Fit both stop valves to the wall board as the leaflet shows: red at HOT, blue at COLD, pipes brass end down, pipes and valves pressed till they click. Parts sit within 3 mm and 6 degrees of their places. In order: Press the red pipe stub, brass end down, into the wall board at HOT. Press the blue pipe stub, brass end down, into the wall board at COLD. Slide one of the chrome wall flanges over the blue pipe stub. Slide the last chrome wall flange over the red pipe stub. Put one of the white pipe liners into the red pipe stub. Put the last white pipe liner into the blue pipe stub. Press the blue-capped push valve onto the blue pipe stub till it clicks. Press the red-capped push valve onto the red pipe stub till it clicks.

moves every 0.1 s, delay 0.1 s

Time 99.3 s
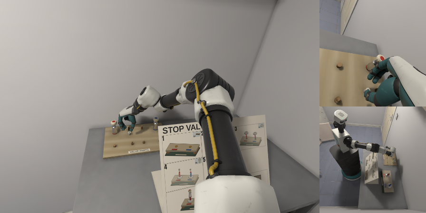C529 R468621405500600500406500535022t515528624i524566625m506566626r490540566l479539560e534538341 E445526

R504505504500506500500
hold
hold
hold
hold
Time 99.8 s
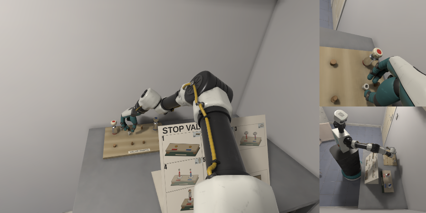C529 R469623407500600500409500542022t515528624i524566625m506566626r490540566l479539560e534540341 E445526

R500506498
R500513498
R500515498
R500510498
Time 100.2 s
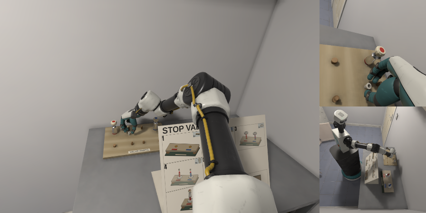C529 R469627407500600500409500541022t515528624i524566625m506566626r490540566l479539560e533540342 E445526

R500504498
hold
hold
hold
Rt500505500i500495500m500494500
